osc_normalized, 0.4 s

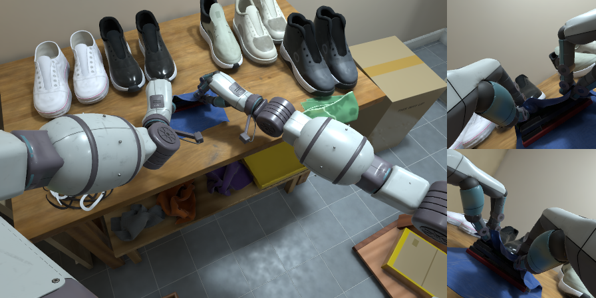R 782 -10 821, 66 38 -64, 61 23 76, 0, tips 21 47 155, 30 62 155, 6 59 154. L 802 95 833, 63 -20 -75, -73 18 -66, 0, tips 21 -48 154, 29 -64 155, 6 -59 154. Base. Camera 169 220 1495, 50 -25 -83, -43 -90 1

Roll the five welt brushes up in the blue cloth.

[-0.058, -0.022, -0.091, -0.026, 0.005, -0.065, 1.00, 0.000, 0.000, 0.000, 0.000, 0.000, 0.000, 0.000, 0.000, 0.000, -0.035, 0.023, -0.056, -0.020, -0.107, 0.002, 1.00, 0.000, 0.000, 0.000, 0.000, 0.000, 0.000, 0.000, 0.000, 0.000, 0.000, 0.000, 0.000]
